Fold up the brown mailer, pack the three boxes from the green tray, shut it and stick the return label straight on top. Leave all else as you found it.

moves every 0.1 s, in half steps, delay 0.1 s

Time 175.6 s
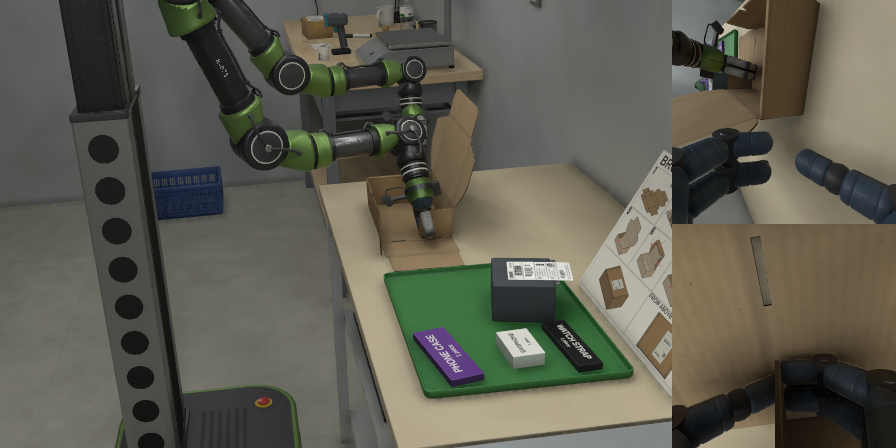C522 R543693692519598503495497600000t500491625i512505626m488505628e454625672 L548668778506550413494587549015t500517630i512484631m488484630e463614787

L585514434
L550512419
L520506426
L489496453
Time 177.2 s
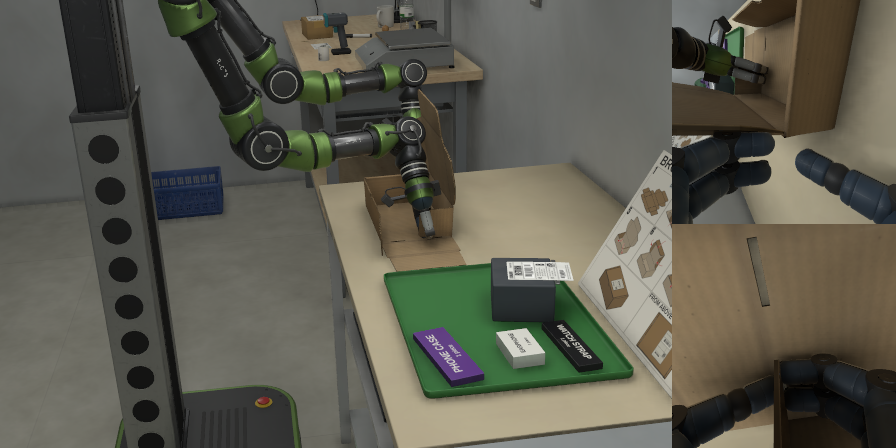C522 R543693692519598504495497600000t500491625i512504626m488505628e454625672 L544667762507550414494586550015t500517630i512485630m488484630e459618780

L457502468
L456498455
L461492446
L478486443i500498501
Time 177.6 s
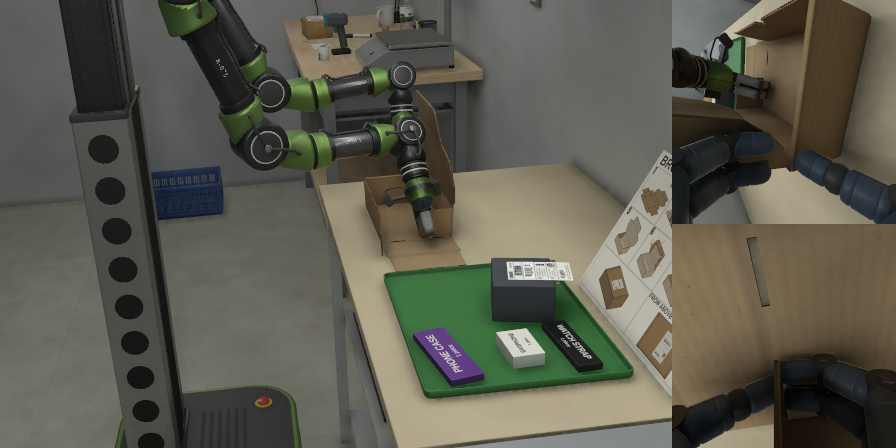C522 R543693692519598504495497600000t500491625i512504626m488505628e454625672 L537667756507550414494586550015t500517630i512485630m488484630e451622777

L493482445
L509478449
L519478448i500500501
L531482453i500501500
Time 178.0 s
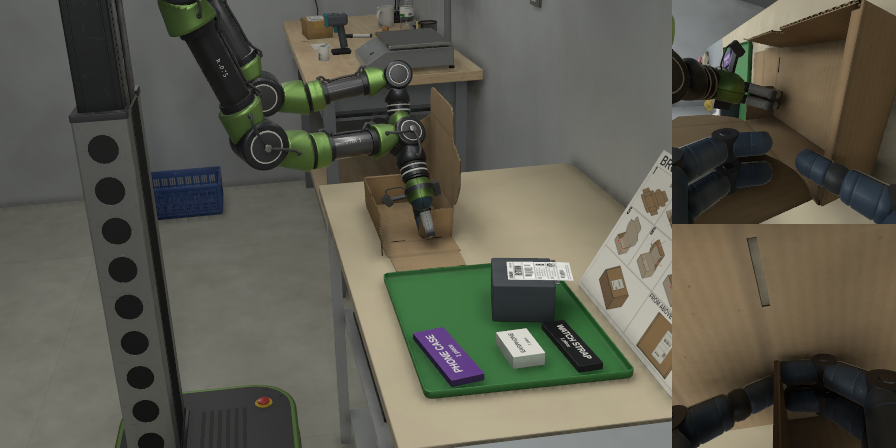C522 R543693692519598504495497600000t500491625i512504626m488505628e454625672 L536663747507550414494586550015t500517630i512483631m488485630e448624774

L538490458m500498501
L543496468
L543498474
L540500482
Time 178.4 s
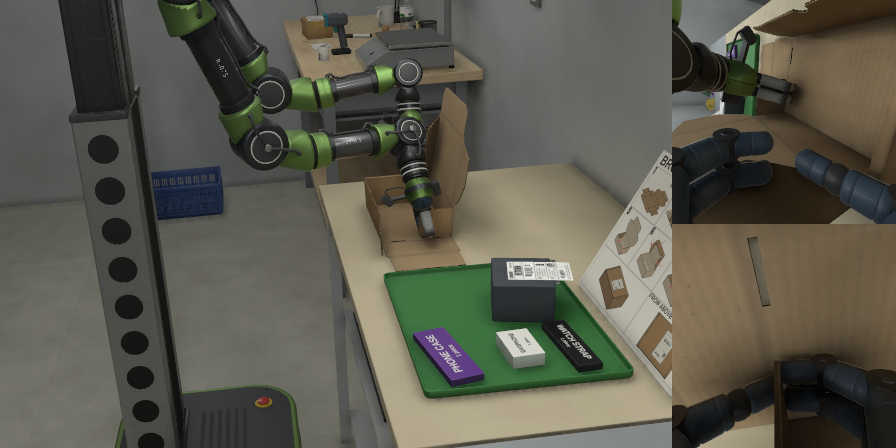C522 R543693692519598504495497600000t500491625i512504626m488505628e454625672 L542661740506550414494587550015t500517630i512484631m488485630e453622772

L534500485
L521502492
Lm500498502
hold
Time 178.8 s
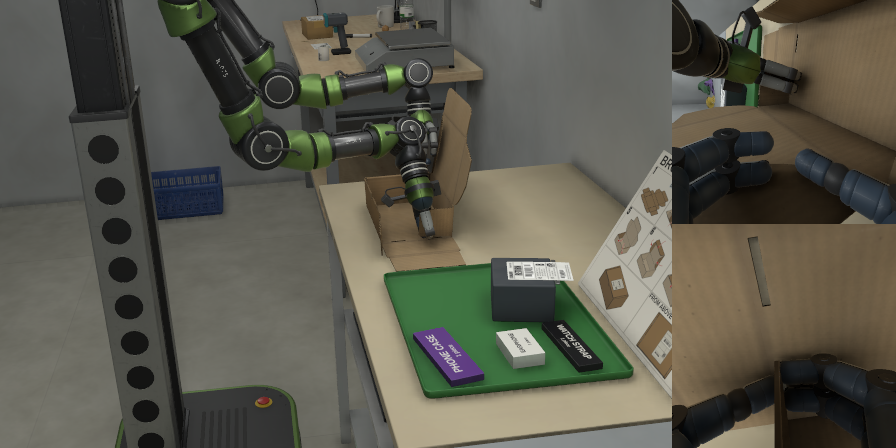C522 R543693692519598504495497600000t500491625i512504626m488505628e454625672 L547661738506550414494587550015t500517630i512484631m488485630e459619771

hold
Lm500498501
hold
Lm500499500
Lm500499500
hold
Lm500499500
hold
L500500498
L487500505
L473498511
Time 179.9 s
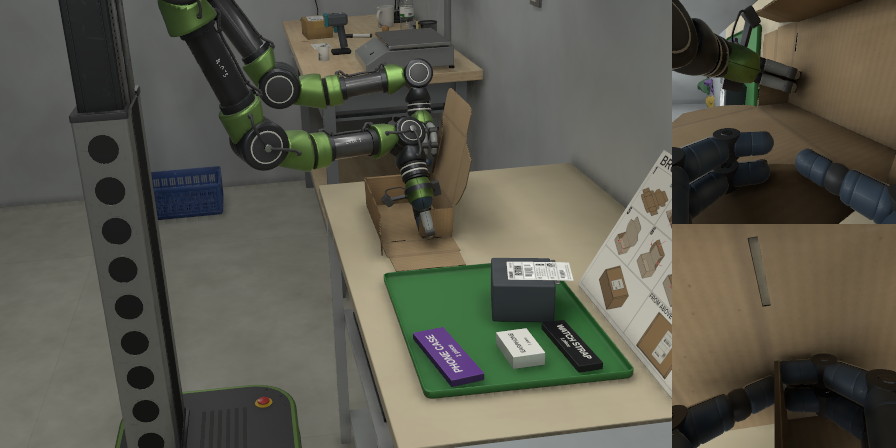C522 R543693692519598504495497600000t500491625i512504626m488505628e454625672 L547661738507550414494586550016t500517630i512484631m488483631e459619771

L453498525m500500499
L442496536
L445496551
L459494564m500501500
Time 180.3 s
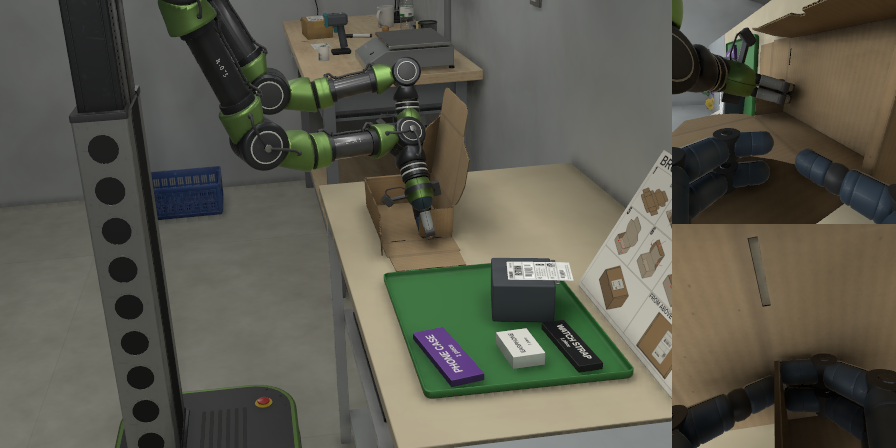C522 R543693692519598504495497600000t500491625i512504626m488505628e454625672 L539661743507550414494586550016t500517630i512484631m488483630e452622772

L480494574
L496494578
L505496567
L507498551
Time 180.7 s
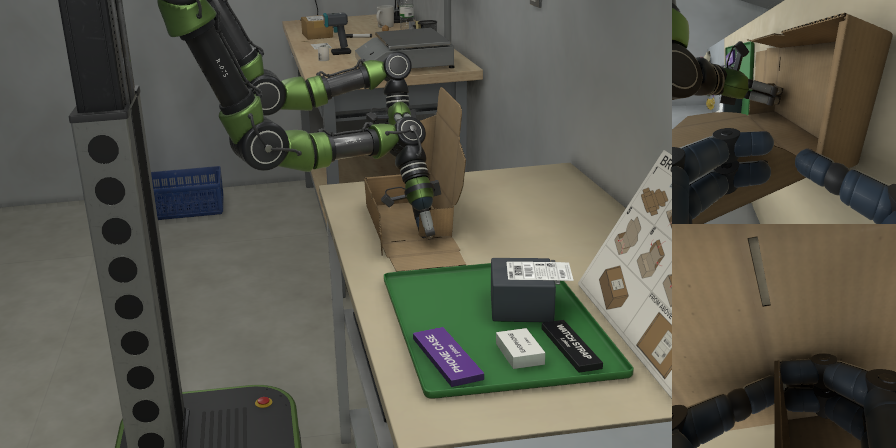C522 R543693692519598504495497600000t500491625i512504626m488505628e454625672 L535660756507550414494587550015t500517630i512484631m488484630e449623776

L503498528
L501500512
hold
hold
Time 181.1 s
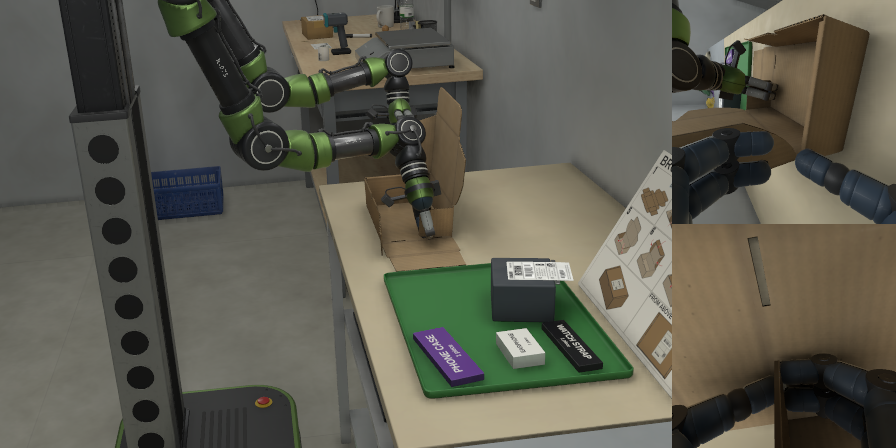C522 R543693692519598504495497600000t500491625i512504626m488505628e454625672 L536660762507550414494587550015t500517630i512484631m488484630e450622778

hold
hold
hold
L500498496
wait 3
R494514495t500509496i500493499m500492497 L483502490518500498500t500503500i500497500m500497501
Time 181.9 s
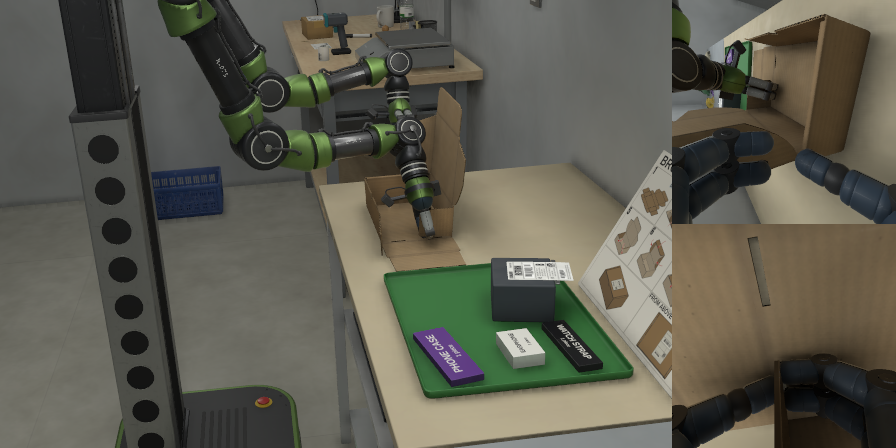C522 R543693692519598504495497600000t500491625i512504626m488505628e454625672 L536659762507550414494586550015t500517630i512484631m488484630e450622778

R492506495500500502500t500503499i500497500m500497499 L462502480541498494500t500506500i500495500m500495501
R492500495t500499500i500501500m500501500 L437504466567496491500m500495500
R492498495t500498500i500502500m500502500 L422506456586494488500
R492496497t500497500i500503500m500503500 L431520447593492491500
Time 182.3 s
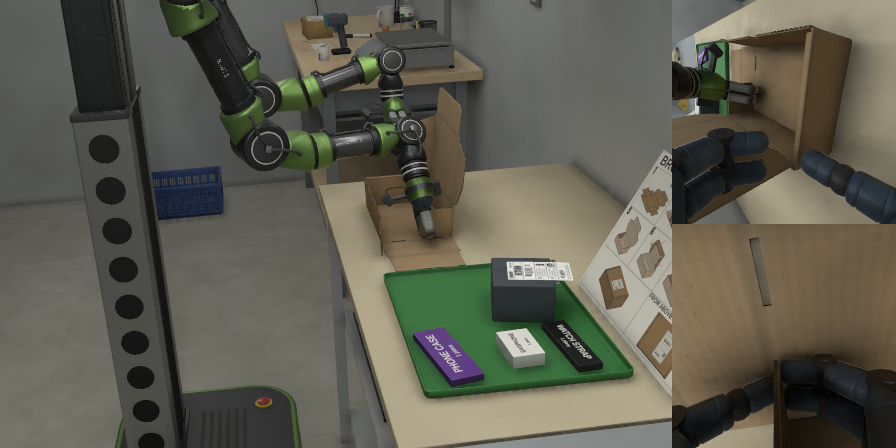C522 R543692692518598504495497600000t500490626i512505627m488506629e453625672 L531661759509567426495574567024t500521630i512480631m488480631e443626774

R496492498t500496500i500504500m500504500 L451536443591492495500
R502486498504500500500t500487502i500514502m500515501 L481560448574494499500
R510480497510500503500t500481503i500520503m500520502 L500580458554496501500
R515472495516500504500t500484503i500518503m500517502 L507594475530498503500
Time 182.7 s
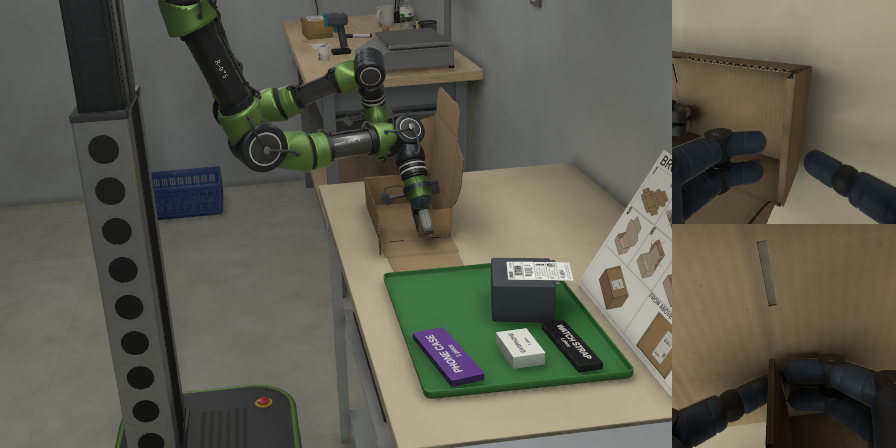C522 R542691691518598504495497600011t500483627i512511627m488512629e453625671 L521667751514595472493529596026t500523630i512479631m488479631e432629765

R519464496520500504500t500492502 L503594488
R519458494522500504500t500498501m500505500 L498580498
R517458494523498506500i500503500 L496558500
R515464493520498506500 L496532500
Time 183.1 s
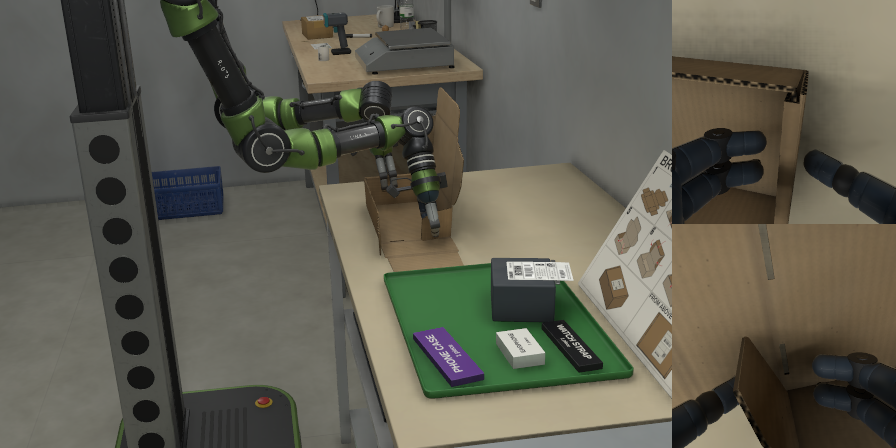C522 R545686691515598515495486599043t500469630i512528630m488528631e455625670 L523683748513598486492516598026t500523630i512479631m488479631e434628762

R511474495514500503500 L498514500
R506484499508500501500
hold
hold
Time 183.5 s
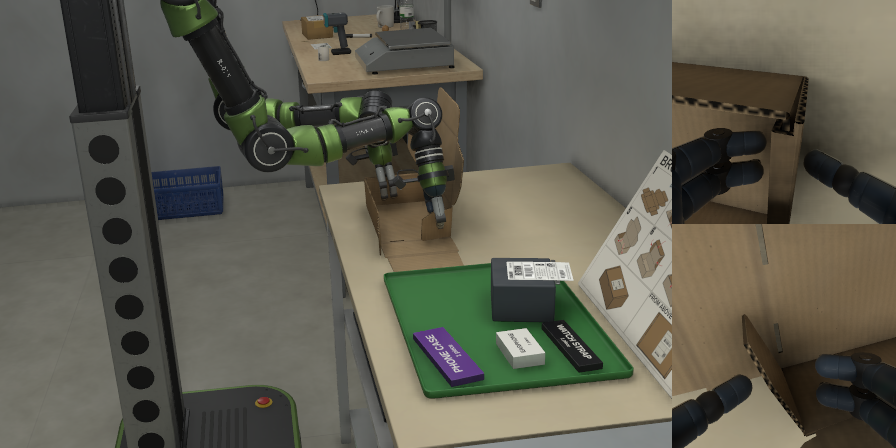C522 R548680690512596525495476597044t500469630i512530630m488530631e457624668 L523688748513598485492516598026t500523630i512479631m488479631e433628762

hold
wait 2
L496500502
L496500504
hold
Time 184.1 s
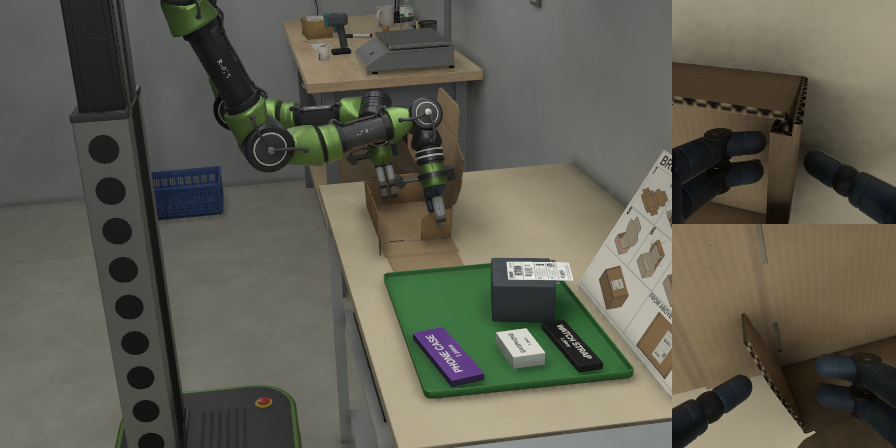C522 R548680690512596525495475597044t500469630i512530630m488530631e457624668 L522688748513598485492516598026t500523630i512479631m488479631e433628762

L498498502
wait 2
Lt500495500i500506500m500505500
hold
Lt500495500m500505500
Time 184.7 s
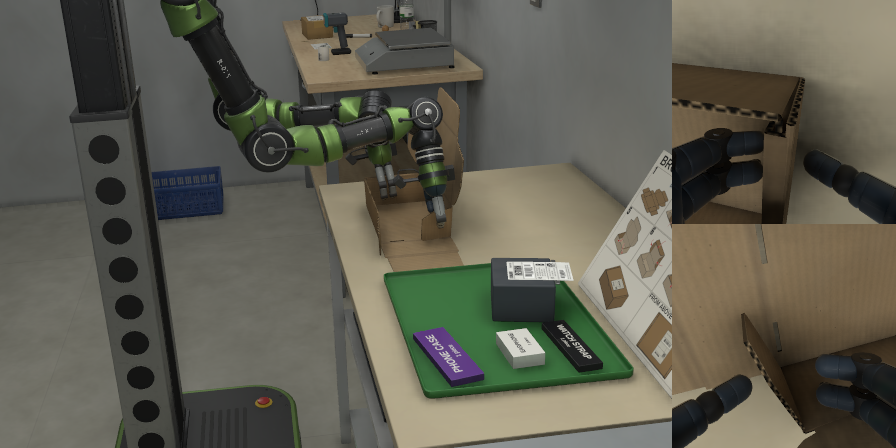C522 R548680690512596525495475597044t500469630i512530630m488530631e457624668 L522688748513598485492516598024t500522630i512480631m488480631e433629762

Lt500495500i500506500m500505500
Lt500495500i500506500m500505500
Lt500495500i500506500m500505500
Lt500495500i500506500m500505500
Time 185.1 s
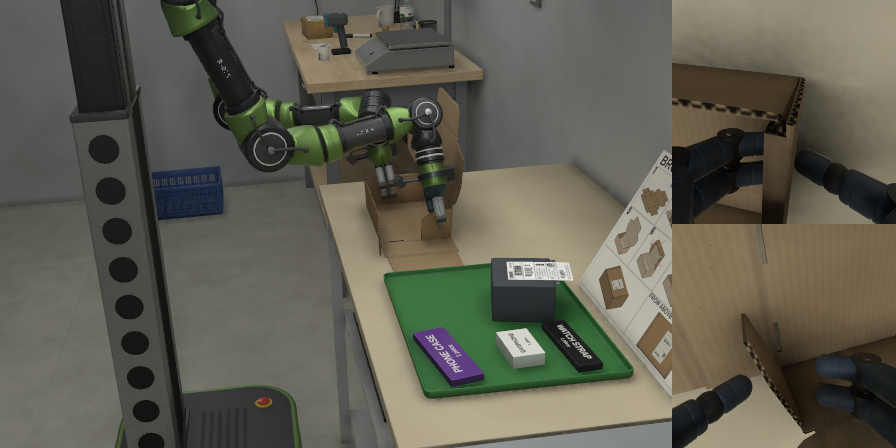C522 R548680690512596525495475597044t500469630i512530630m488530631e457624668 L522688748513598485492516598011t500515630i512488631m488486631e433628762

Lt500500499i500501499m500505500
Li500500499m500505500
Lt500493495i500506496m500504497
Lt500486491i500511494m500507495
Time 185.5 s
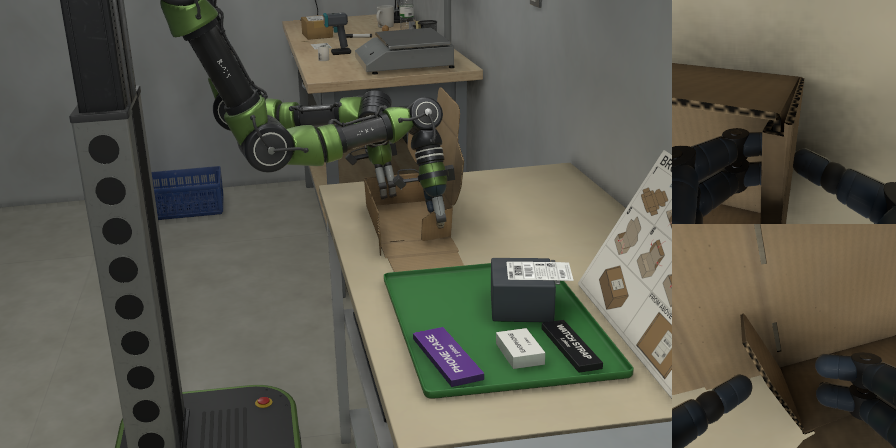C522 R548680690512596525495475597044t500469630i512530630m488530631e457624668 L522688748513598485492516598007t500515630i512490631m488491631e433628762

Lt500481488i500514493m500510493
Lt500483489
Lt500485490i500513492m500511493
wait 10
R495498508 L493498507
R490500515 L488498515
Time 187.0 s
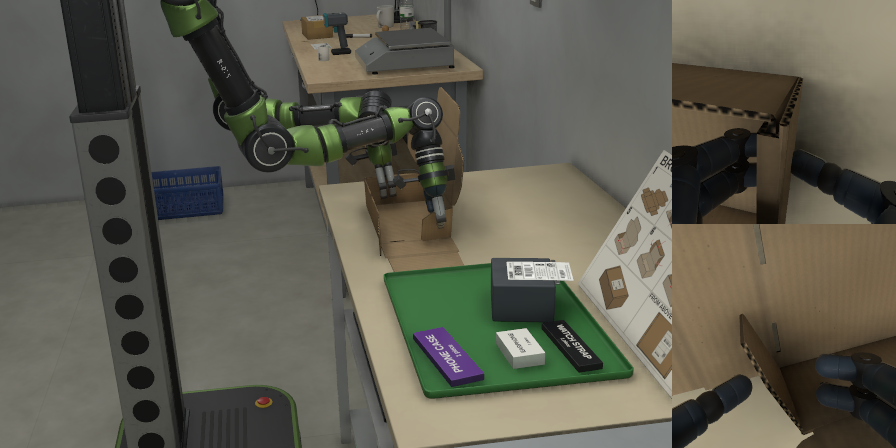C522 R548680690512596525495475597044t500469630i512530630m488530631e457624668 L522688748513598485492516598003t500511628i512491630m488491630e433628762

R483500524 L483498524
R481498528 L481498528
R483498528 L483498528
R486498523 L486498523t500486492i500514492
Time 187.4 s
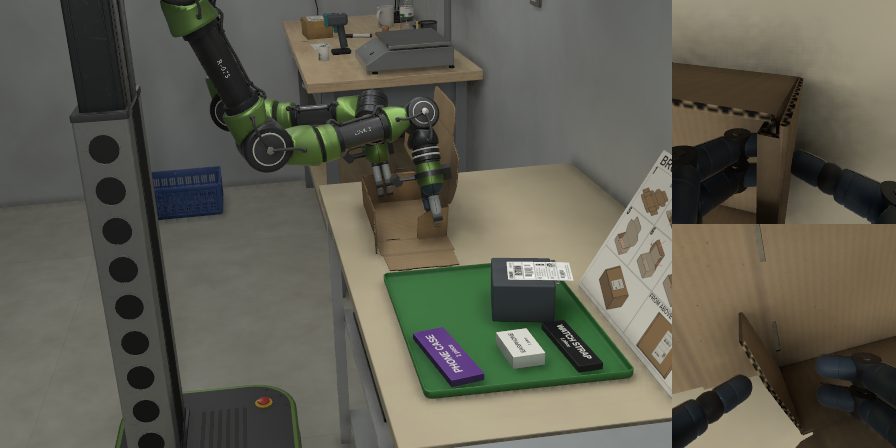C522 R546680694512596525495475597044t500469630i512530630m488530631e456625669 L520688752513598485492516598003t500511628i512491630m488491630e430629764

hold
hold
hold
hold
L498502500
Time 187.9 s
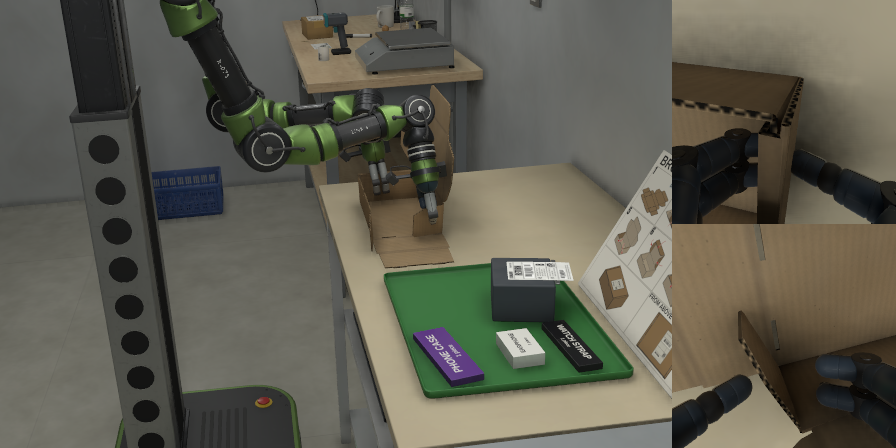C522 R544680696512596525495475597044t500469630i512530630m488530631e455625670 L519687755513598485492516598003t500511629i512491630m488491630e428630765

L498506500
L498512500
L498516500
L498518500
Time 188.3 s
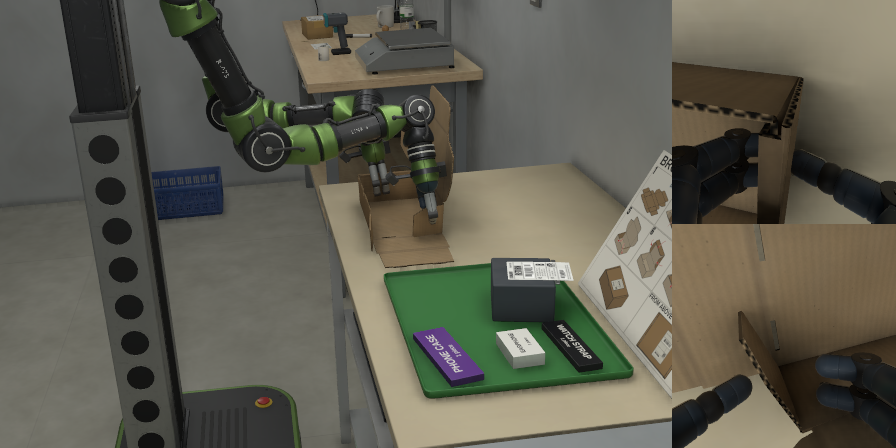C522 R544680696512596525495475597044t500469630i512530630m488530631e455625670 L519688755513598485492516598003t500511628i512491630m488491630e428630765

L498520500
L498522500
L498522500t500485491i500513494
L498524500
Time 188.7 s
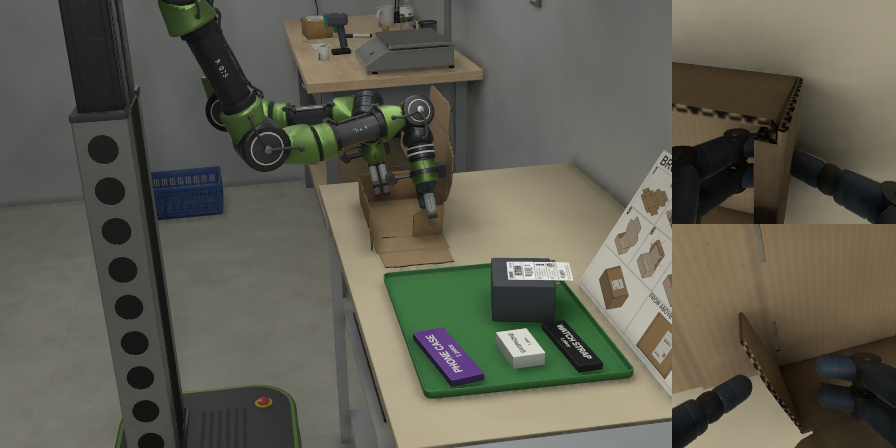C522 R544680696512596525495475597044t500469630i512530630m488530631e455625670 L519689755514598485492516598003t500510627i512491629m488490629e428629765

hold
hold
hold
R493496509504500498500
R486492519508498497500 L496522498
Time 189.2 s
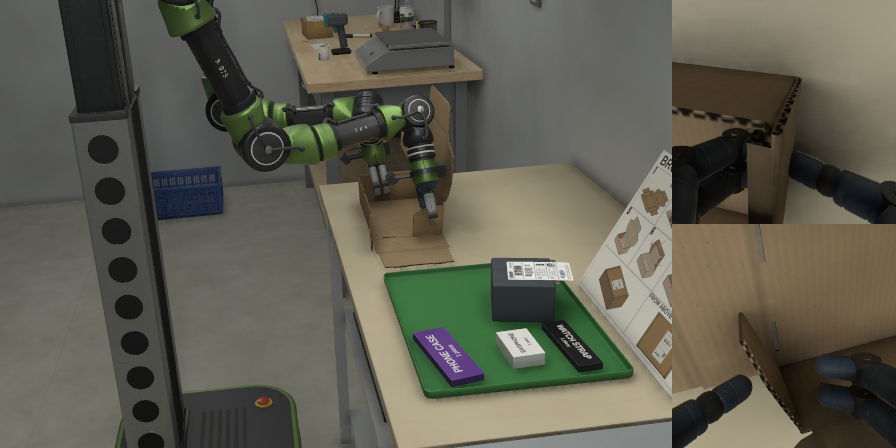C522 R544680697513596525495475597044t500469630i512530630m488530631e455625670 L519689755514598485492516598002t500509625i512490630m488489628e429629765

R477492534513492493500
R476492542515484491500
R481494550519480490500 L496522498502500502500
R490496555521476490500
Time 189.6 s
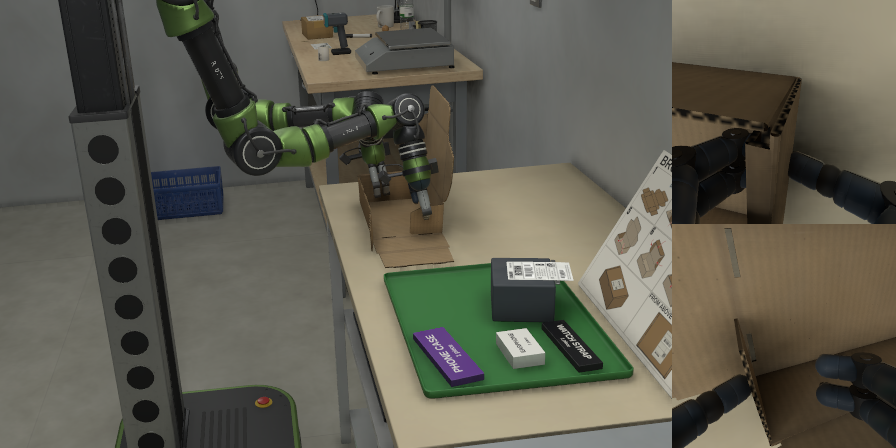C522 R540679703515593533488468594044t500469630i512530630m488530631e451626669 L519689755514598485492516598002t500509625i512490630m488489628e428629765

R506496557521476490500
R519498552519476492500 L498524498500500502500
R524498539517480494500t500501499
R523498526513486495500
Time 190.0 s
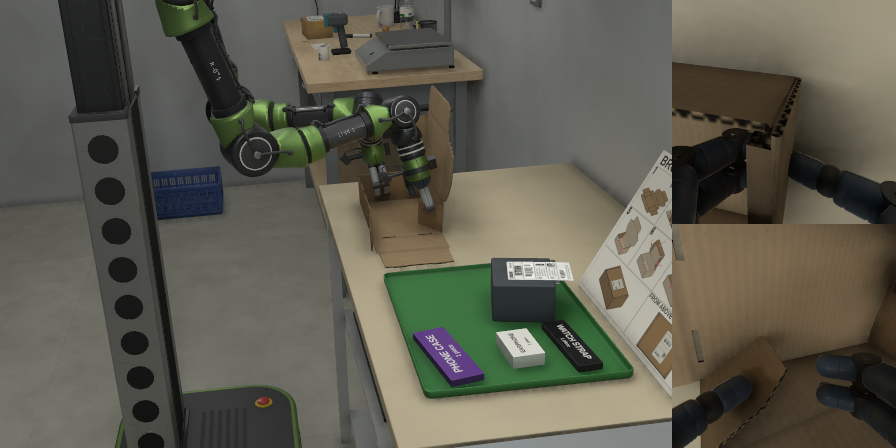C522 R541678713514587546473458587044t500468630i512530630m488530631e449627669 L519689755514598486492516598002t500509625i512490630m488489628e429629764

R517498514
R510500505502496498500
hold
L496524498
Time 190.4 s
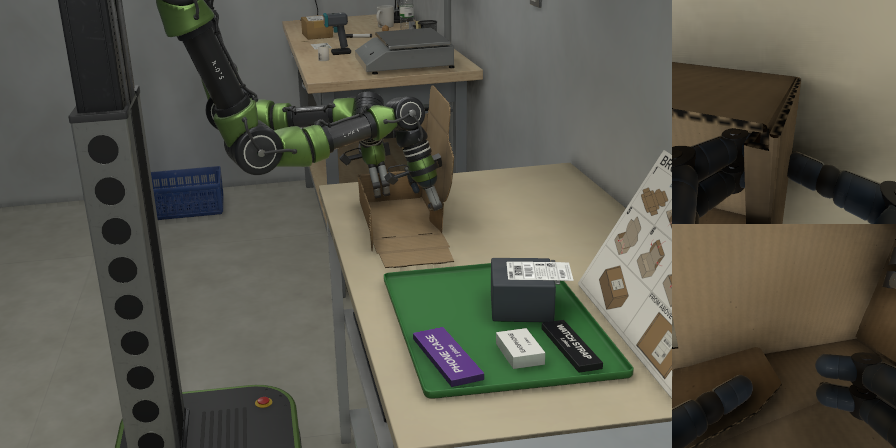C522 R544678715513585551468455583043t500469629i512530630m488530631e451626669 L519689755514598486492516598002t500509624i512490630m488489629e429629765

hold
Rt500500501
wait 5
R504502502
Rt500499500
hold
hold
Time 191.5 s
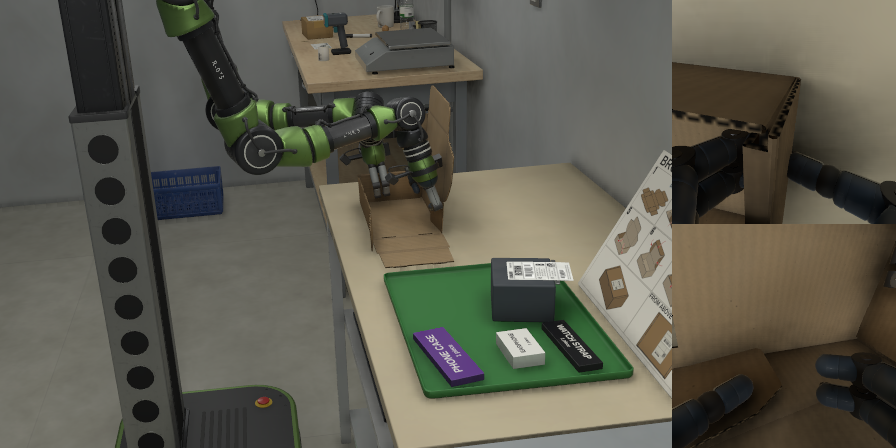C522 R544678715513585551467455583043t500469630i512530630m488530631e451626670 L519690755514598485492516598002t500508624i512490630m488489629e429629765

R489478487498504502500
R475456471496506502500
R452430457490512501500
R431424451484516498500
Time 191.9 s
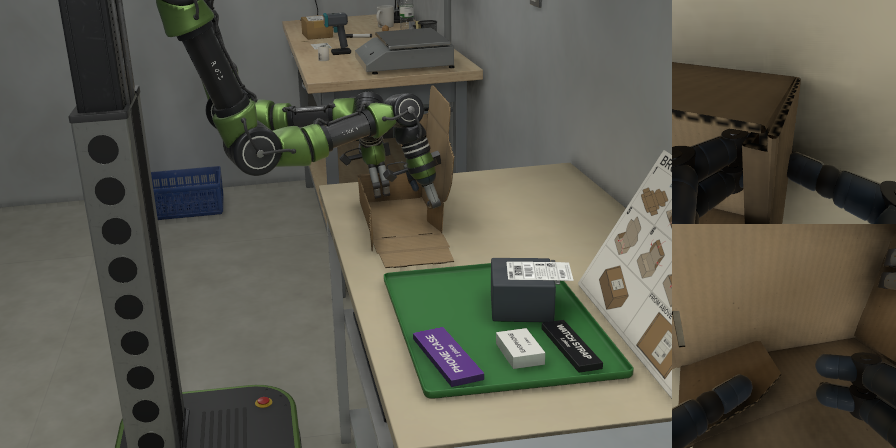C522 R542675713513586549469456584044t500469630i512530630m488530631e450627669 L519690755514598485492516598002t500508624i512490630m488489629e429629765

R403452444478520496500
R381490440475520491500 L496524498
R370520435471520489500
R370532435471518487500
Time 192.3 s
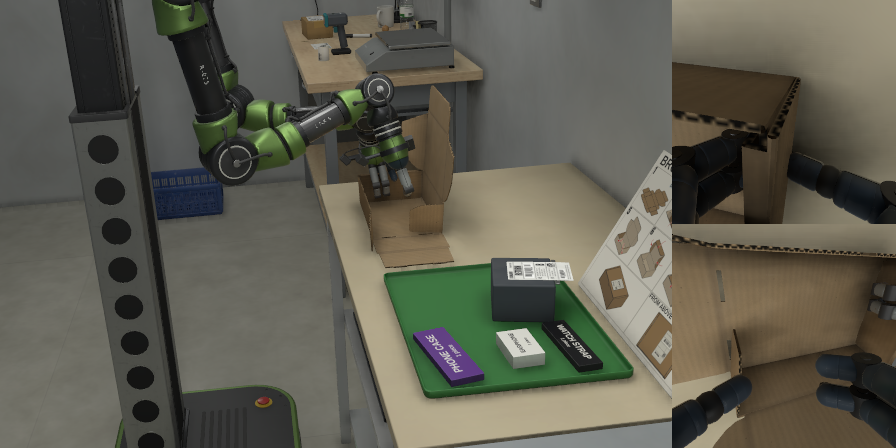C522 R527666703521590537478467592044t500469630i512530630m488530631e436630664 L519690755514598485492516598002t500508624i512489630m488489629e429629765

R385552442475516487500
R408570457479512490500
R444578474486508495500
R475574489492502499500 L496526498
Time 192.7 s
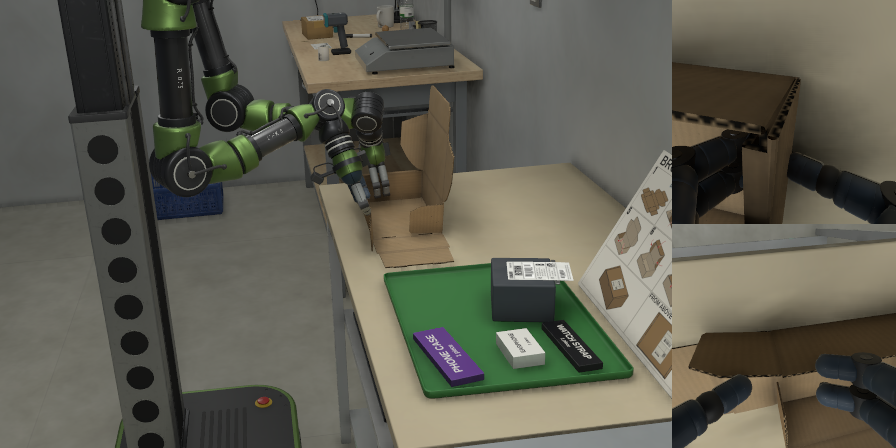C522 R506674693532593520486484598044t500469630i512530630m488530631e415630652 L519690755514598485492516598002t500508624i512490630m488489629e429629765

R507552495492490503500
R523532494487478505500
R531514491481466506500
R529508491477456508500
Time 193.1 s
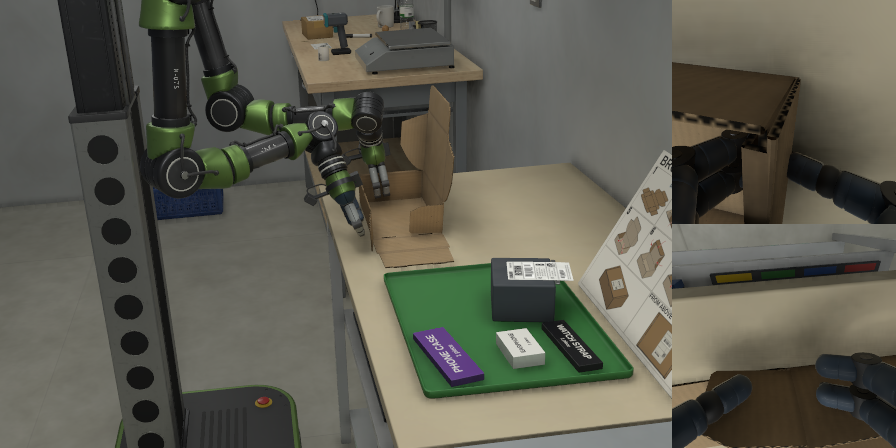C522 R504684691530594515482490598044t500469630i512530630m488530631e413630651 L519690755514598485492516598002t500508624i512489630m488489629e429629765

R529504491475452508500
R529500493475450506500
R528496497475448506500
R526494501477448506500
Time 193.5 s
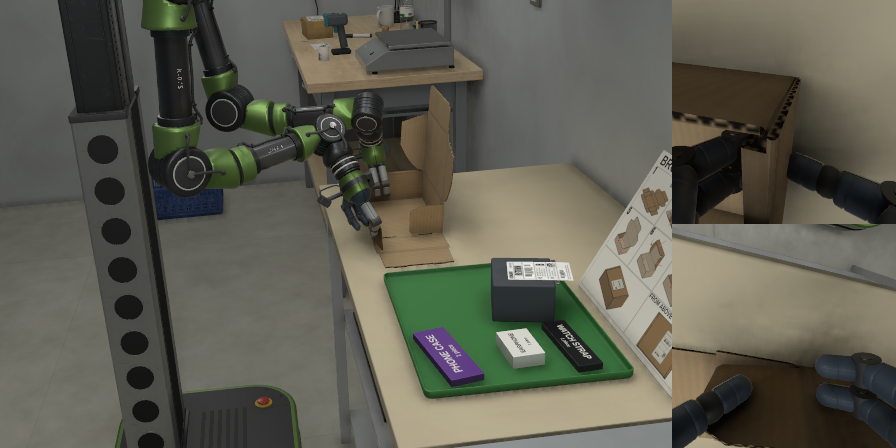C522 R509685689523597509455502589044t500469630i512530630m488530631e416630653 L519690755514598485492516598002t500508624i512489630m488489629e429629765

R523494506479446506500t500501500 Lt500489495
R523494510481444504500 L496526498
R521492514484434502500
R518490520486424503500m500499500
